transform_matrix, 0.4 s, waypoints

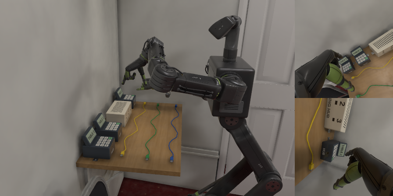R 482 -473 146, 41 -77 -48, 89 46 2, 72, tips 15 -12 123, 15 105 124, 6 43 74, -10 40 66, -22 39 60. L 487 36 351, 0 0 -100, -100 0 0, 71, tips 15 12 123, 15 -104 124, 6 -43 74, -10 -40 67, -21 -39 60. Base. Camera 297 1283 757, 9 -93 -36, -99 -10 1
right matrix: -0.205 0.888 0.411 0.482 0.437 0.459 -0.774 -0.473 -0.876 0.021 -0.483 0.146; gripper: 0.072; thumb: 0.015 -0.012 0.123; index: 0.015 0.105 0.124; middle: 0.006 0.043 0.074; ring: -0.010 0.040 0.066; little: -0.022 0.039 0.060
left matrix: 0.001 -1.000 -0.003 0.487 -1.000 -0.001 0.001 0.036 -0.001 0.003 -1.000 0.351; gripper: 0.071; thumb: 0.015 0.012 0.123; index: 0.015 -0.104 0.124; middle: 0.006 -0.043 0.074; ring: -0.010 -0.040 0.067; little: -0.021 -0.039 0.060
base: 0.000 0.000 0.000

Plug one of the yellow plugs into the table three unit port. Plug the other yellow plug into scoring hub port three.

right matrix: -0.221 0.952 0.213 0.434 0.676 0.307 -0.670 -0.470 -0.704 -0.004 -0.711 0.134; index: 0.015 0.106 0.124; ring: -0.010 0.040 0.067; little: -0.021 0.039 0.059
left matrix: -0.008 -1.000 0.000 0.488 -1.000 0.008 0.014 0.036 -0.014 0.000 -1.000 0.347; index: 0.015 -0.106 0.124; ring: -0.010 -0.041 0.067
